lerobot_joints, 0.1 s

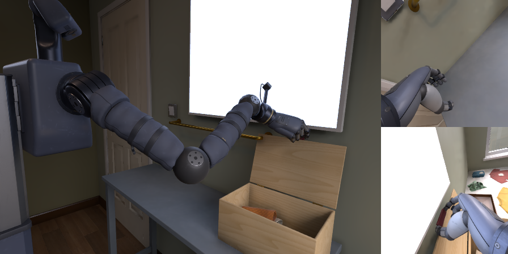R joints 29 50 2 90 7 -74 106, 617 -625 361, 79 -8 -61, -10 -100 0, 29, tips 15 17 124, 15 77 126, 6 45 63, -10 42 57, -22 41 51. L joints 76 57 -100 99 53 -34 38, 582 240 149, 6 -2 -100, -92 39 -6, 52, tips 14 -14 124, 21 -80 126, 4 -80 126, -12 -81 121, -28 -83 109. Torso joints 799. Camera -224 -815 506, 77 62 -15, 63 -77 1
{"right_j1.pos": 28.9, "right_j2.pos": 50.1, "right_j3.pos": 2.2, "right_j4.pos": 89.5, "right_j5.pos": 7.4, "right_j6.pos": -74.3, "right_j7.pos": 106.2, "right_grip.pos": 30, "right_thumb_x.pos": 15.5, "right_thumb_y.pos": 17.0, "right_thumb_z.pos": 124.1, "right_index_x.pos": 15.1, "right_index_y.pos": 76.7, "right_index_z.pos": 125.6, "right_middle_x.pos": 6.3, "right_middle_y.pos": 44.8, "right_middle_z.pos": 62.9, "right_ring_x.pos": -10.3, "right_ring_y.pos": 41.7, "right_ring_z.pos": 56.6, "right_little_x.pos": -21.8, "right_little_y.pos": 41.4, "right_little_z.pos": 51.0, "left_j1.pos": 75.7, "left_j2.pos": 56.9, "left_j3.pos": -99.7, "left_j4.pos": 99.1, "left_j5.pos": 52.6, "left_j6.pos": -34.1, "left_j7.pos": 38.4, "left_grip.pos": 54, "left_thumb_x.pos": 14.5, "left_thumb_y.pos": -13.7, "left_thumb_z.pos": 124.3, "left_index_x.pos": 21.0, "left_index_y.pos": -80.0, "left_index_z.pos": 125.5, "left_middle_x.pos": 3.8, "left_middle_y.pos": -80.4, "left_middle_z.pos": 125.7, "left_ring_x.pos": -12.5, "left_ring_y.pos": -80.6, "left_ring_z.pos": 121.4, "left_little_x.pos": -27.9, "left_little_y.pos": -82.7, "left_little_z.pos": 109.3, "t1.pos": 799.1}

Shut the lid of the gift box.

{"right_j1.pos": 27.2, "right_j2.pos": 50.7, "right_j3.pos": 3.5, "right_j4.pos": 91.5, "right_j5.pos": 8.0, "right_j6.pos": -75.3, "right_j7.pos": 106.3, "right_grip.pos": 14, "right_thumb_x.pos": 16.1, "right_thumb_y.pos": 30.3, "right_thumb_z.pos": 122.0, "right_index_x.pos": 16.4, "right_index_y.pos": 61.3, "right_index_z.pos": 123.1, "right_middle_x.pos": 6.3, "right_middle_y.pos": 44.6, "right_middle_z.pos": 62.9, "right_ring_x.pos": -10.5, "right_ring_y.pos": 41.7, "right_ring_z.pos": 56.7, "right_little_x.pos": -21.4, "right_little_y.pos": 41.4, "right_little_z.pos": 50.8, "left_j1.pos": 75.7, "left_j2.pos": 57.1, "left_j3.pos": -99.7, "left_j4.pos": 99.2, "left_j5.pos": 52.6, "left_j6.pos": -34.1, "left_j7.pos": 38.4, "left_grip.pos": 54, "left_thumb_x.pos": 14.6, "left_thumb_y.pos": -13.9, "left_thumb_z.pos": 124.3, "left_index_x.pos": 21.0, "left_index_y.pos": -80.2, "left_index_z.pos": 125.5, "left_middle_x.pos": 3.8, "left_middle_y.pos": -80.1, "left_middle_z.pos": 125.7, "left_ring_x.pos": -12.5, "left_ring_y.pos": -80.8, "left_ring_z.pos": 121.5, "left_little_x.pos": -27.8, "left_little_y.pos": -82.8, "left_little_z.pos": 109.3, "t1.pos": 799.2}
